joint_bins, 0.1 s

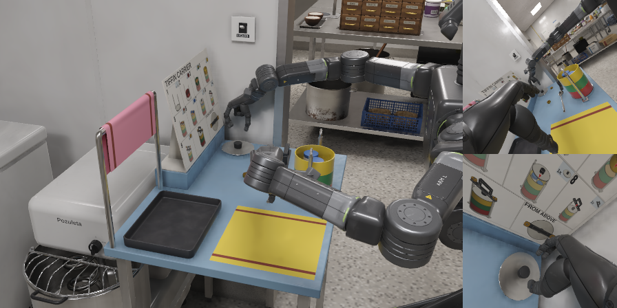R joints 90 33 -94 59 -117 58 -130, 694 -281 917, -1 0 -100, 97 -25 -1, 51, tips 15 14 125, 23 80 125, 6 81 125, -10 40 66, -21 39 59. L joints 69 71 -62 95 144 -64 -71, 449 249 1029, 9 -49 -86, -15 85 -50, 96, tips 15 12 123, 21 -106 124, 4 -106 125, -13 -107 122, -28 -104 102. Torso joints 281. Base. Camera 234 1314 1642, 26 -85 -45, -96 -29 0

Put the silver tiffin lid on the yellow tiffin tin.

124 127 127 125 126 123 129 126 128 129 128 128 127 128 128 128 128 128 128 128 128 128 128 128 128 128 128 128 128 128 255 128 128 128 128 128 128 128 128 128 128 128 128 128 128 128 128 128 128 128
